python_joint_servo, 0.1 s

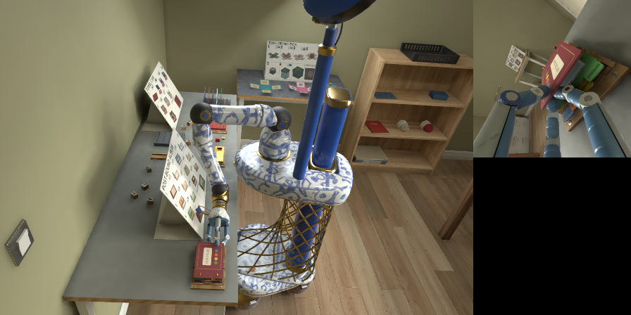R joints -24 75 24 121 123 62 -24, 215 474 50, -16 96 -24, 3 -24 -97, 5, tips 0 -13 146, 8 5 146, -7 5 146. Torso joints 592. Base. Camera 67 1292 1060, 10 -80 -59, -98 -17 7
arm.servo_j([-0.420, 1.308, 0.413, 2.111, 2.146, 1.085, -0.425])
arm.gripper.move(0.005)
arm.move_thumb(0.000, -0.013, 0.146)
arm.move_index(0.008, 0.005, 0.146)
arm.move_middle(-0.007, 0.005, 0.146)
torso.move(0.592)
base.move(0.000, 0.000, 0.000)

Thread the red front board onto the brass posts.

arm.gripper.move(0.009)
arm.move_thumb(0.000, -0.015, 0.145)
arm.move_index(0.010, 0.006, 0.145)
arm.move_middle(-0.010, 0.006, 0.146)
